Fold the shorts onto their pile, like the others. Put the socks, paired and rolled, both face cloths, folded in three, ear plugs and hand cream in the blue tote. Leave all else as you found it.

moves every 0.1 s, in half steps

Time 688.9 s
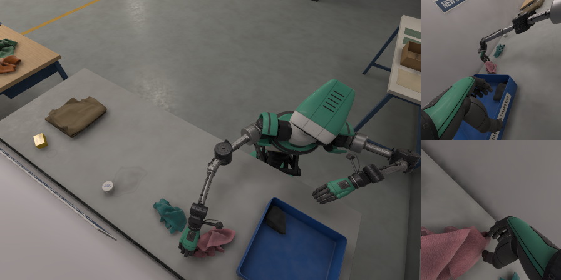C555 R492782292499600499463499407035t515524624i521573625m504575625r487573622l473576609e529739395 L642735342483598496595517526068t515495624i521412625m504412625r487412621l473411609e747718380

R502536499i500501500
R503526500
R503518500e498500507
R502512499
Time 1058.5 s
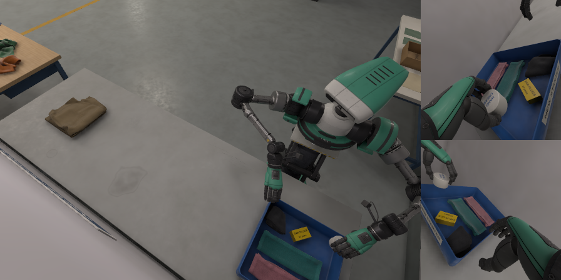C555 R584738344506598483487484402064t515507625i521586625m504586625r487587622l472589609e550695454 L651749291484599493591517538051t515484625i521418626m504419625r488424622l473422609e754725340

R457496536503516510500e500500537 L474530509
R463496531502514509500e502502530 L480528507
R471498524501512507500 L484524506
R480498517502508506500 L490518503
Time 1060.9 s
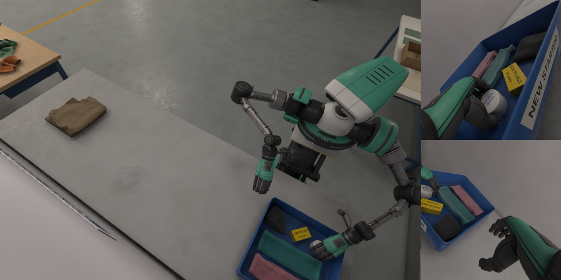C555 R574737352497599485476485404064t515507625i521586625m504586625r487587622l472589609e550695462 L644782292484598493591517538051t515484625i521418626m504419625r488424622l473422609e749736342

L500512500
L500510500
L500506500
hold
L500504500
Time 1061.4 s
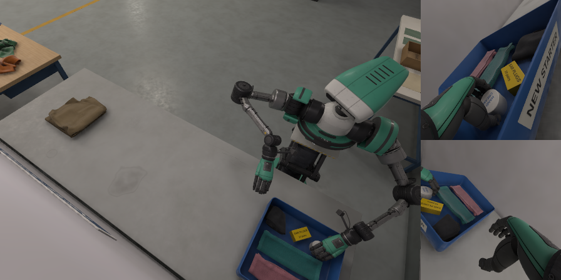C555 R574737352496599485476485404064t515507625i521586625m504586625r487587622l472589609e550695462 L644783292484598493591517538051t515484625i521418626m504419625r488424622l473422609e749736343

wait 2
Lt501491499i500506500m500503500
Lt500501500i500501500m500501500
Li500499500m500499500r500499500l500499500
Lt500501500i500498500m500498500r500498500l500498500
Lt500501500i500498500m500497500r500497500l500497500
Lt500502500i500498500r500497500l500497500
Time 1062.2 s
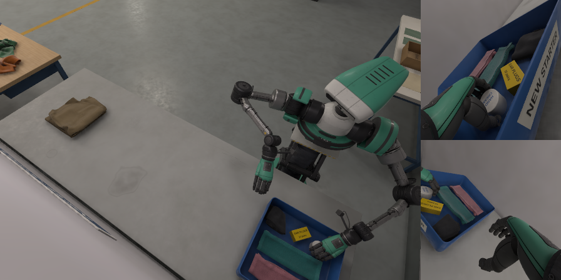C555 R574737352497599485476485404064t515507625i521586625m504586625r487587622l472589609e550695462 L644784292484598493591517538056t515487625i522415626m504416625r488421622l473419609e749737343

Lt500506500i500497500m500497500r500494500l500494500
L501498502i500499500m500499500r500493500l500493500
L500496500t500506500i500498500m500497500r500493500
L500496500t500503500i499499500
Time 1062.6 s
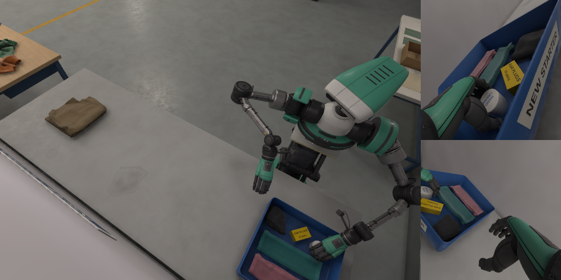C555 R574737352497599485476485404064t515507625i521586625m504586625r487587622l472589609e550695462 L644783292484598493591517538065t515493625i522413626m504413625r488413622l473412609e749736343

Ll500499500
Lr500499500l500499500
Lt500502500i500498500m500498500r500497500l500498500
L500498500l500497499
Lt500502500
hold
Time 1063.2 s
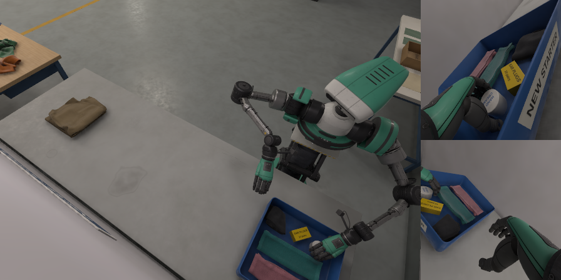C555 R574737352497599485476485404064t515507625i521586625m504586625r487587622l472589609e550695462 L644783292484598493591517538070t515496625i521411626m504411625r488410622l473410609e749736342

hold
L500488500m500499500
L500478500t500501500i500499500
L501466502
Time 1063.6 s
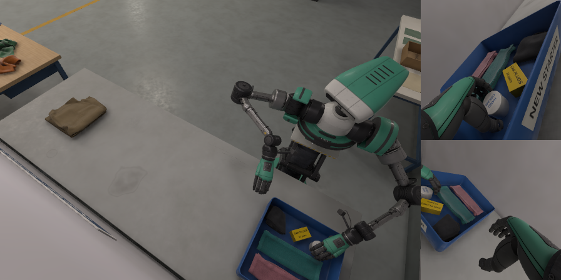C555 R574737352497599485476485404064t515507625i521586625m504586625r487587622l472589609e550695462 L644780292484598493591517538071t515496625i521410626m504410625r488410622l473410609e749736342

L501458502m500499500r500499500l500497499
L500452500
L500448500t500502500i500498500m500498500r500498500l499496499e504478492
L501442502500498500500r500498500
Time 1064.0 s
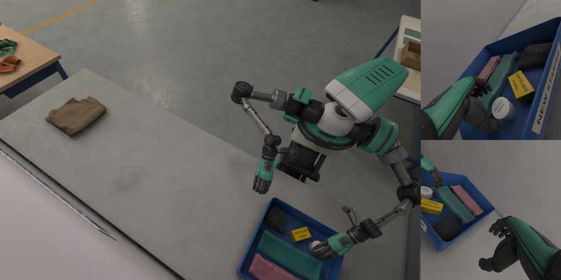C555 R574737352497599485476485404064t515507625i521586625m504586625r487587622l472589609e550695462 L644769292484598493591518538074t515497625i521409626m504409625r488408622l473407608e750732341

L504438502500496500500t500504500i500497500m500497500r500497500l500497499
L505430503500494500500
L508424506500490500500t500503500i500497500m500497500r500497500l500496499
L509426508500488500500t500502500
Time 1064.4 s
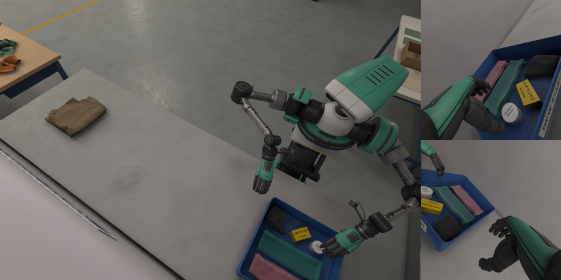C555 R574737352497599485476485404064t515507625i521586625m504586625r487587622l472589609e550695462 L646754293484598492588518544081t515501625i521405626m504405625r487405622l473404607e751728340

L511434507500488500500t500503500i500496500m500496500r500496500l499497499
L515440508500486500500
L519444513500482500500t500503500i500497500m500497500r500497500l500497498
L523446518500478500500i500498500m500497500r500497500l500498499
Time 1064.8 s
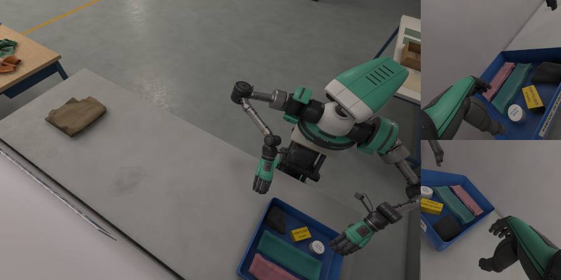C555 R574737352497599485476485404064t515507625i521586625m504586625r487587622l472589609e550695462 L649741295485598490582518554089t515505625i521401626m504402625r487401622l472402605e753723339

L527448519503478500500t500503500i500497500m500497500r500497500l500497499
L527454519503478500500t500503500m500497500r500497500
L525460518500478500500t500503500i500498500m500497500r500497500l500498499
L521470516499480498500t500502499i500498499m500497500r500497500
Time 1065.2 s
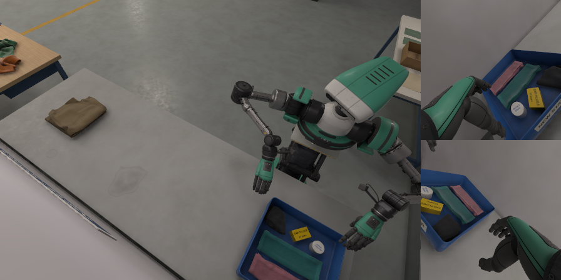C555 R574737352497599485476485404064t515507625i521586625m504586625r487587622l472589609e550695462 L655732299487598488572518567096t515509624i521399626m504398625r487397622l472399604e756719340

L517478511500486500500e510484502
L509488508500494500500l500499499
hold
L500500500i500496499
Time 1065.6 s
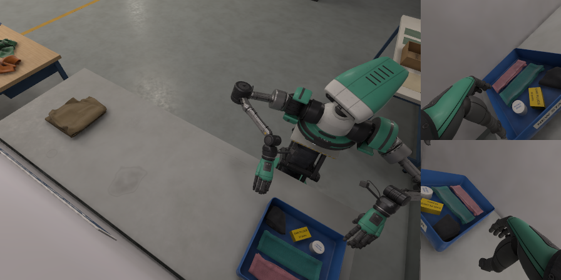C555 R574737352497599485476485404064t515507625i521586625m504586625r487587622l472589609e550695462 L657730300488598487569518571096t515510623i521401626m504396625r487396622l473400605e758717341

hold
hold
hold
hold
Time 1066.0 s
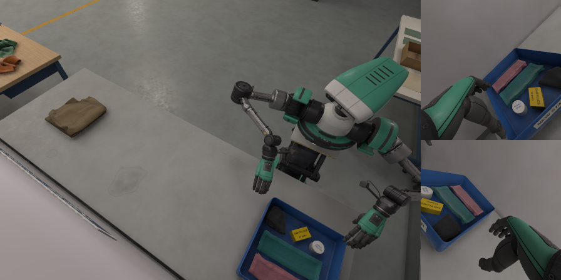C555 R574737352497599485476485404064t515507625i521586625m504586625r487587622l472589609e550695462 L657730300488598487569518570096t515510623i521397625m504396625r487396622l473401605e758717341

hold
hold
hold
hold
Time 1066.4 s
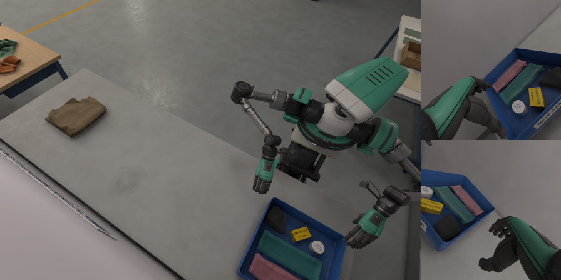C555 R574737352497599485476485404064t515507625i521586625m504586625r487587622l472589609e550695462 L657730300488598487569518570096t515509623i521397625m504396625r487396622l473401605e758717341

done
